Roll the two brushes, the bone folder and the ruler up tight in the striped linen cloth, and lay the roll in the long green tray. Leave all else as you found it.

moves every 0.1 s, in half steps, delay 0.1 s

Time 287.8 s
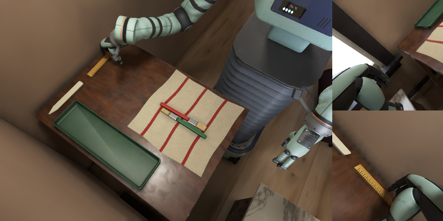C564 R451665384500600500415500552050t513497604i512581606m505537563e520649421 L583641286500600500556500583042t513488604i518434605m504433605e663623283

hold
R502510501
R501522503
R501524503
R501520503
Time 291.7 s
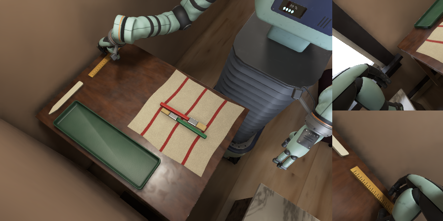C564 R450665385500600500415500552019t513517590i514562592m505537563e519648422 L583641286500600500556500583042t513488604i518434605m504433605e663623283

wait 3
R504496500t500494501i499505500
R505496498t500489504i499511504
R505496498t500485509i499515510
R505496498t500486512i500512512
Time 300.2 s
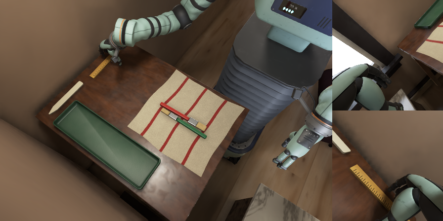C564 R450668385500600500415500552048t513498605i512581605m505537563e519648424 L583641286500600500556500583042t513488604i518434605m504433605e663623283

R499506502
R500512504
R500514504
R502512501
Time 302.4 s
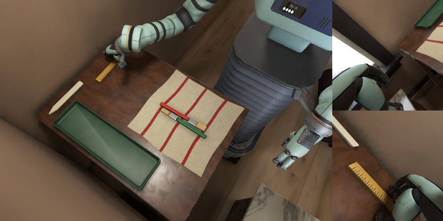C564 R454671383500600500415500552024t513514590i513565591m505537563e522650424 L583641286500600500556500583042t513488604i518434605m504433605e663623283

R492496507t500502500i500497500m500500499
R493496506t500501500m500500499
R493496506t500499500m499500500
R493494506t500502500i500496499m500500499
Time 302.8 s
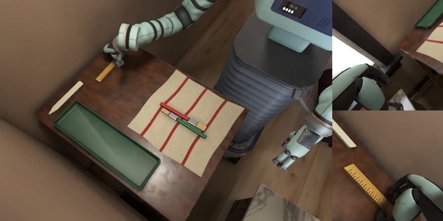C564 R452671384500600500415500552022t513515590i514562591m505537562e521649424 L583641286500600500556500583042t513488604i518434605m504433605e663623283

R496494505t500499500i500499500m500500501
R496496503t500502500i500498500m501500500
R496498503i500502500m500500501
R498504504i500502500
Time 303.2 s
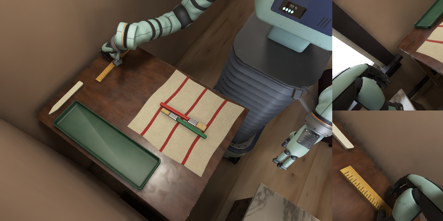C564 R450671385500600500415500552020t513515590i514560591m505537562e520649425 L583641286500600500556500583042t513488604i518434605m504433605e663623283

R501512503
R504516502
R502514501
R502508501
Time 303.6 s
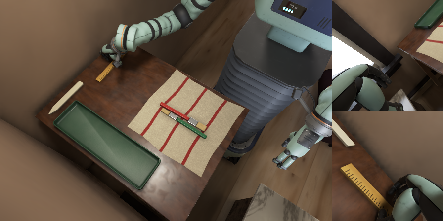C564 R450674385500600500415500552020t513517590i514562591m505537563e520649426 L583641286500600500556500583042t513488604i518434605m504433605e663623283

hold
hold
Rt501503500i500498501
Rt501505500i500496501
hold
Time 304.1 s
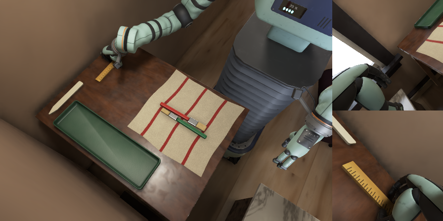C564 R450675385500600500415500552019t513518590i514562591m505537563e520649426 L583641286500600500556500583042t513488604i518434605m504433605e663623283

R502496501i500495500
Ri500495500
Rt500501500i500495500
Rt500502500i500495500
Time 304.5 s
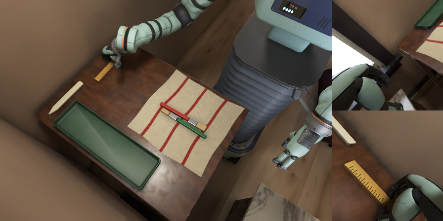C564 R450675385500600500415500552012t514522590i514556591m505537563e520649426 L583641286500600500556500583042t513488604i518434605m504433605e663623283

Rt501503500i501495500
R502498501t500499500i500499500
Rt500502499i500498499m500500499
Rt500504498i501496497m500500497
Rt500506498i501495498
Rt500506498i501493498m500500497
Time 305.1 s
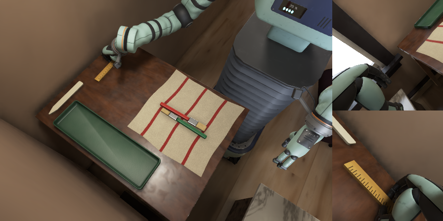C564 R450675385500600500415500552009t514523590i515554591m505537560e520649426 L583641286500600500556500583042t513488604i518434605m504433605e663623283

Rm500500497
hold
Rm500500497
hold
R502494501
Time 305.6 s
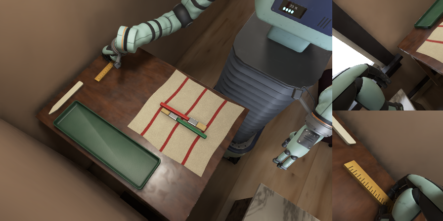C564 R450675385500600500415500552009t514523591i515553592m505537556e520649426 L583641286500600500556500583042t513488604i518434605m504433605e663623283

R502474501m500500498
R504454500500498500500
R519446487500488500500
R537446469500478500500i501493497m500501498
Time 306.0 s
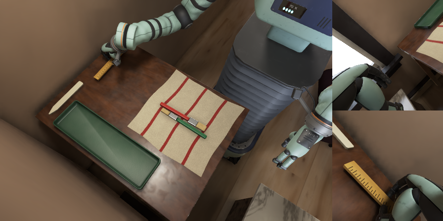C564 R452667383500600500413501549009t514523591i515553592m505537554e521650423 L583641286500600500556500583042t513488604i518434605m504433605e663623283

R559464450502466501500e514508493
R575486434502454501500e515508509
R581496430500450500500e515506511
R582500428499448497500e511504510
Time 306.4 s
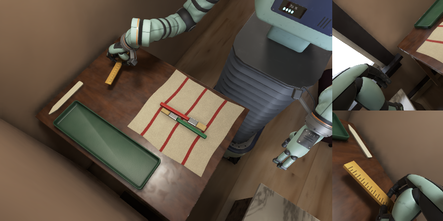C564 R464663372499600501403499524010t514523591i515553592m505538553e525651424 L583641286500600500556500583042t513488604i518434605m504433605e663623283

R582500428499448497500e505502504
R582498428498448499500
R582498428498448499500
R583498426499448497500e490494489
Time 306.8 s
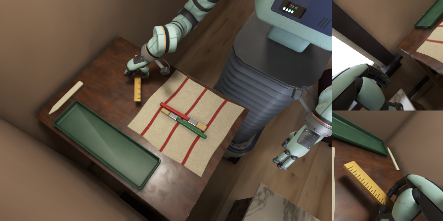C564 R482663356499600500401499484010t514523591i515553592m505538553e526652424 L583641286500600500556500583042t513488604i518434605m504433605e663623283

R585498427499448497500e483492483
R584498429498448499500e482494478
R582498428498448499500e481494469
R582498428499448497500e482490463
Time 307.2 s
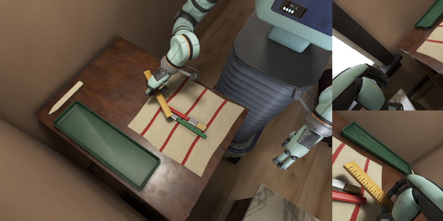C564 R503663338499600500418499443010t514523591i515553592m505538553e522651419 L583641286500600500556500583042t513488604i518434605m504433605e663623283

R581498430499448497500e482488458
R577504434501452498500e482488458
R556520451498464499500e488492474
R533534471498480499500e494496495
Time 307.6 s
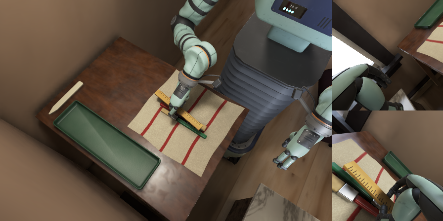C564 R518665324499600500441500419010t514523591i515553592m505538553e519649411 L583641285500600500556500583042t513488604i518434605m504433605e663623283

R514534489499490497500
R503524499
R501512503
hold
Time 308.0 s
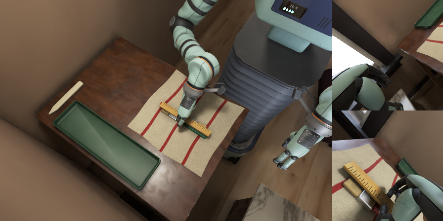C564 R520671322500600500445500416010t514523591i515553592m505538553e519648412 L583641286500600500556500583042t513488604i518434605m504433605e663623283

hold
hold
Rt500503499i500496498
Rt499500500i500499500
Rt500499500i500501500
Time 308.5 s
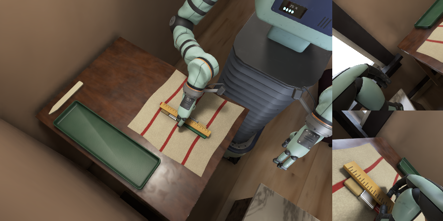C564 R520671322501600500445500417010t514523591i515554592m505538553e519648412 L583641285500600500556500583042t513488604i518434605m504433605e663623283

Rt500498500i500502500
Rt500497500i500502499
Rt500496500i500503499
Rt499494500i499507500m500499504
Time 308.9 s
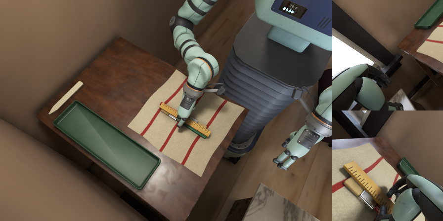C564 R520671322501600500445500417013t514521591i514556592m505538553e519648412 L583641285500600500556500583042t513488604i518434605m504433605e663623283

Rt500496500i499506500m500500505
Rm500500505
Rm500500505
R502486501m500500504
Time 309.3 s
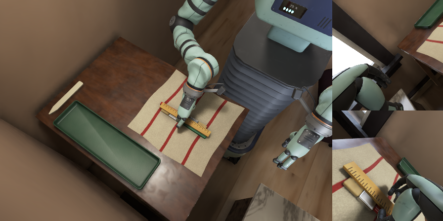C564 R520671322501600500445500417021t514516591i514562592m505537558e519648412 L583641285500600500556500583042t513488604i518434605m504433605e663623283

R500464500m500499504
R484452506499508502500
R455456516500524500500m500500501
R427468523500536500500
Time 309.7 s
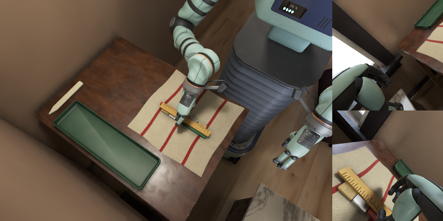C564 R517664323500600500441500419021t514516591i514562592m505536562e519648410 L583641285500600500556500583042t513488604i518434605m504433605e663623283

R408486528500544500500
R399498532502548501500e489494506
R398502534501548503500t500501500
R397500531499550502500
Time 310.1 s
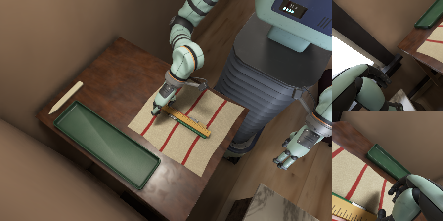C564 R497661329501600500418501443021t514516591i514562592m505537562e517647411 L583641285500600500556500583042t513488604i518434605m504433605e663623283

R397500531499550502500
R397500531501550503500e483488485
R397500531501548503500e476482480
R397500531501548503500e475480477
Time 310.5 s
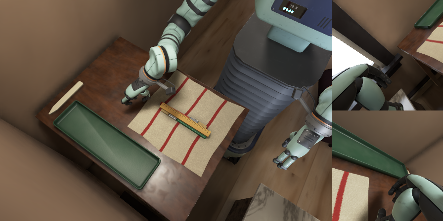C564 R474662336501600500402501478020t514517591i514562592m505537562e514645408 L583641285500600500556500583042t513488604i518434605m504433605e663623283

R399500532499550502500e473476472
R398500534499550502500e471472469
R396498533501550503500e466464464
R397498531501550503500e461456460
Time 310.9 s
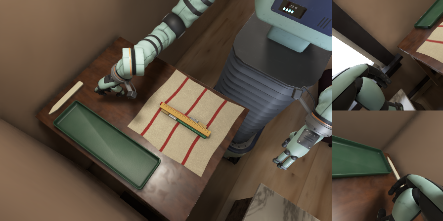C564 R448663343501600500402501520020t514517591i514562592m505537562e508639401 L583641286500600500556500583042t513488604i518434605m504433605e663623283

R400498530501548503500e458446458
R409498530501544503500
R425498524499536502500
R450498517499524502500
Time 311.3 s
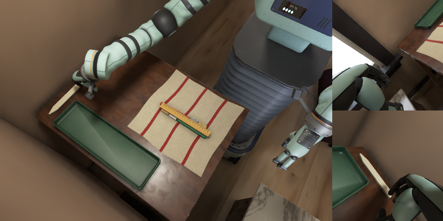C564 R428664349501600500414501551020t514517591i514562592m505537562e499627392 L583641285500600500556500583042t513488604i518434605m504433605e663623283

R478494510
hold
hold
hold
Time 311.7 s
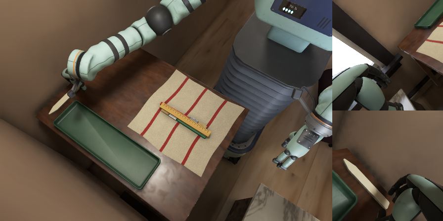C564 R425663350501600500416501554020t514517591i514562592m505537562e498624391 L583641286500600500556500583042t513488604i518434605m504433605e663623283

Rt500499500i500501501m500500501
Rt500496506i500506508m500500510
Rt501486512i501516513m499508527
Rt501478512i503521511m498532539
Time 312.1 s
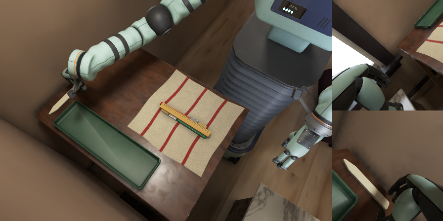C564 R425663350500600500416500554029t514512597i513570600m505537574e498624391 L583641286500600500556500583042t513488604i518434605m504433605e663623283

Rt499479507i504516505m499550532
Rt499486501m500538516
Rt498494499i502504499m500523502
Rt499497499i501503499m500511499
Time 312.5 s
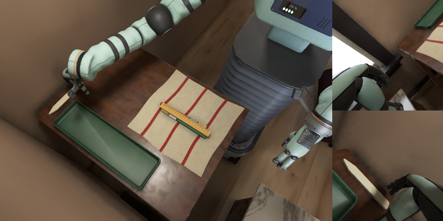C564 R425663350500600500416500554080t513491604i517587605m504584605e498624391 L583641286500600500556500583042t513488604i518434605m504433605e663623283

hold
hold
hold
hold
R496504500500502500500t500510501i500494501m500494500
